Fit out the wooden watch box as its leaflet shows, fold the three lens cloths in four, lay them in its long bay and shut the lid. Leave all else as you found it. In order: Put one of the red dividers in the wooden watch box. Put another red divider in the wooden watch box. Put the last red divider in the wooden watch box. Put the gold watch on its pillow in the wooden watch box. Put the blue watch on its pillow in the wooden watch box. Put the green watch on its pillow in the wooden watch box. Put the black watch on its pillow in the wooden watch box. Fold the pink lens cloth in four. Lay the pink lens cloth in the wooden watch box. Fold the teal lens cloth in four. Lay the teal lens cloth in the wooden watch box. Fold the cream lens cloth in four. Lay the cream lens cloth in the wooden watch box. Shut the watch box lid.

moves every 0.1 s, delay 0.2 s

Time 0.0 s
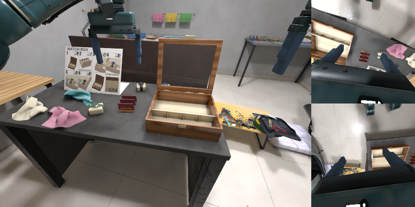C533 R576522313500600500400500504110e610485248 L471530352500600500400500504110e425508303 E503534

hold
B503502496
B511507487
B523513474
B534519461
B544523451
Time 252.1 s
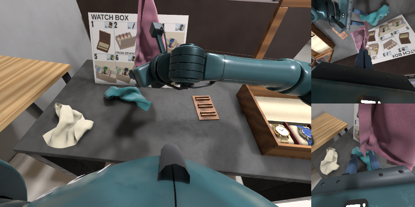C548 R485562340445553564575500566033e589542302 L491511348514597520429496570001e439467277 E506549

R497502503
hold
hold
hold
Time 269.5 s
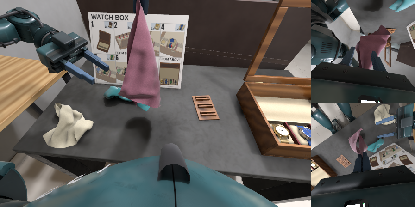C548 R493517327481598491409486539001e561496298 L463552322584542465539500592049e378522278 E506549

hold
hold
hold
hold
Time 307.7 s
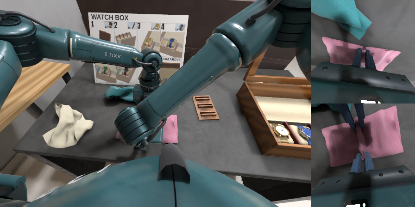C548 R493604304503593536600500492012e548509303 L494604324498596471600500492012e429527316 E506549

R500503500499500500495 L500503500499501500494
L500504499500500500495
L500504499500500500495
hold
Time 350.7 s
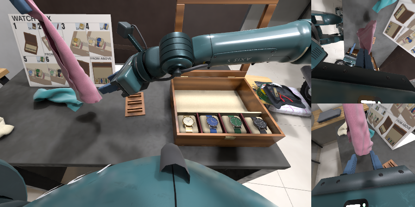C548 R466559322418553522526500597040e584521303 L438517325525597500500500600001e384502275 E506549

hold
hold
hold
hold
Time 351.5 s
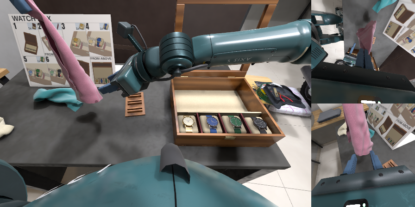C548 R466559321418553522526500597040e584521303 L438517325525597500500500600001e384502275 E506549

hold
hold
hold
hold
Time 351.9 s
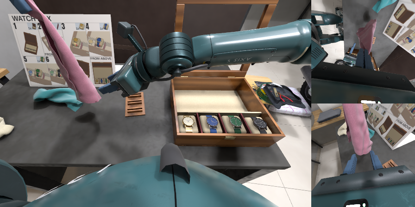C548 R466559321418553522526500597040e584521303 L438517325525597500500500600001e384502275 E506549

hold
hold
hold
hold
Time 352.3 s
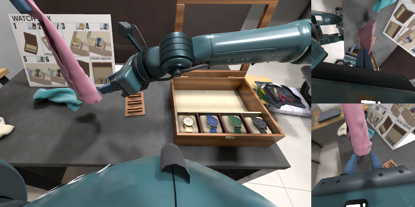C548 R466559321418553522526500597040e584521303 L438517325525597500500500600001e384502275 E506549

hold
hold
hold
hold
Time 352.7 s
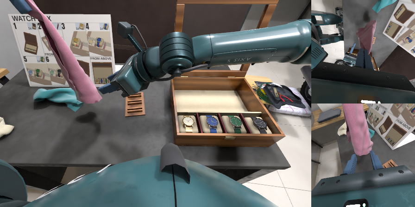C548 R466559322418553522526500597040e584521303 L438517325525597500500500600001e384502275 E506549

hold
hold
hold
hold
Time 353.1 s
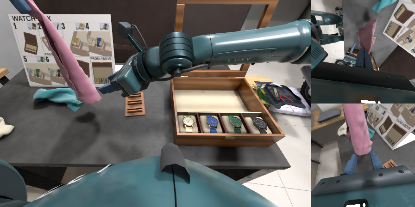C548 R466559322418553522526500597040e584521303 L438517325525597500500500600001e384502275 E506549

hold
hold
hold
hold
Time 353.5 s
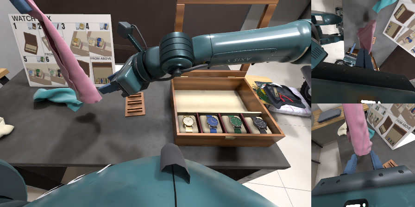C548 R466559322418553522526500597040e584521303 L438517325525597500500500600001e384502275 E506549

hold
hold
hold
hold
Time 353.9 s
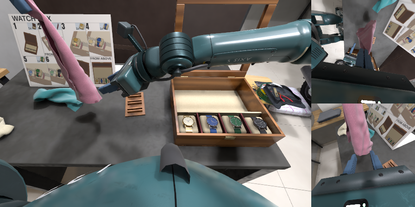C548 R466559322418553522526500597040e584521303 L438517325525597500500500600001e384502275 E506549

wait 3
R498499499501501501500 L500500500500499500500
R496499498501503501503 L500500500500497500500
R494499497501504501500 L500500500500494500500
R493498496501505502495 L500500500500493500500
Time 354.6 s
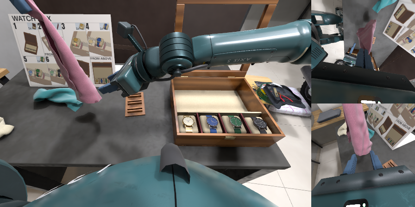C548 R465559321418553522526500596040e584521303 L438517325525597500500500600001e384502275 E506549

R493498496501505503500 L500500500500493500500
R492498496501505503495 L500500500500492500500
R492498496501505502500 L500500500500492500500
R492498496501505502500e492509504 L500500500500493500500
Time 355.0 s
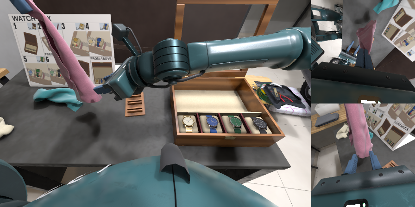C548 R463558320418550529533500594036e582525304 L438517325525597503490500600001e383502275 E506549

R492498497501505503500e489507503 L500500500500493500500
R492498496501506503497e490508503 L500500500500492499500
R493498496501506502507e489510503 L500500500500492499500e499499497
R493497496501505502500 L500499500500492500500
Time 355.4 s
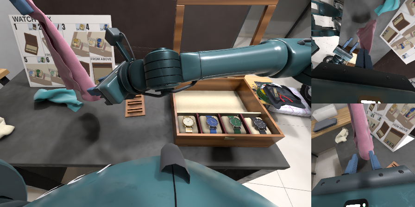C548 R459558318419547535540499592034e578530306 L438517325525597505479500598001e383502274 E506549

R493498496501505502500 L500500500500492500500
R492499496501505502497 L499501500500493500500
R493497497501505502507 L499500500500493500500
R494498497501504502500 L500500500500494500500
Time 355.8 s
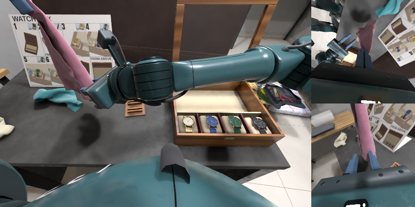C548 R456557316421544542547500588031e573534307 L438517325525597508468500595001e382502273 E506549

R495499497501503502500 L500500501500495500500
R497499498501502502500 L500500500500496500500
R498499499500501501500
hold
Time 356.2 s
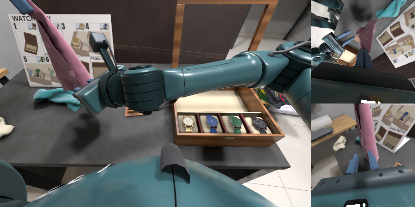C548 R453556315422541548552500585028e568536308 L438517325524597510460500591001e382502272 E506549

R500500500
hold
hold
hold
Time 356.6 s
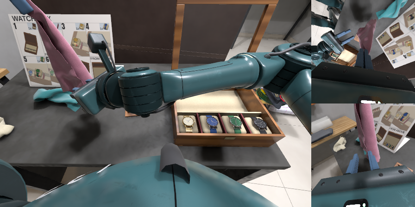C548 R453556315423541548553500585028e567537308 L438517325524597511458500591001e382502272 E506549

hold
hold
hold
hold
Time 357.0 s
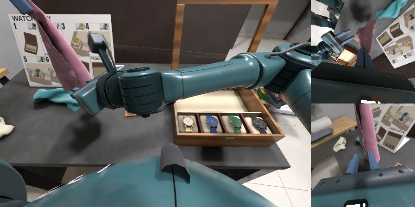C548 R453556315422541548553500585028e567537308 L438517325524597511458500591001e382502272 E506549

hold
hold
hold
hold
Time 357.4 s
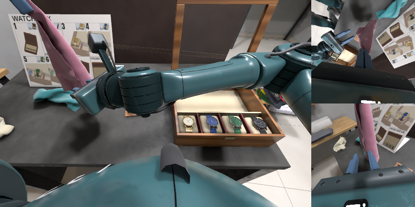C548 R453556315422541548553500585028e567537308 L438517325524597511458500591001e382502272 E506549

hold
hold
hold
hold
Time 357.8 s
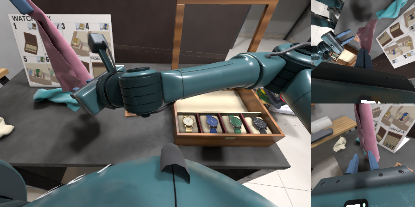C548 R453556315422541548553500585028e567537308 L438517325524597511458500591001e382502272 E506549

hold
hold
hold
hold
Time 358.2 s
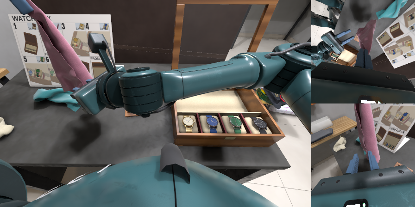C548 R453556315422541548553500585028e567537308 L438517325524597511458500591001e382502272 E506549

hold
hold
hold
hold
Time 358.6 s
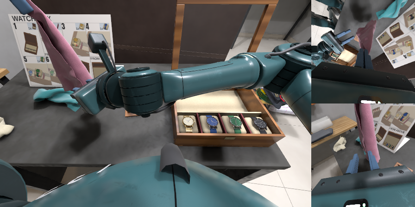C548 R453556315422541548553500585028e567537308 L438517325524597511458500591001e382502272 E506549

hold
hold
hold
hold
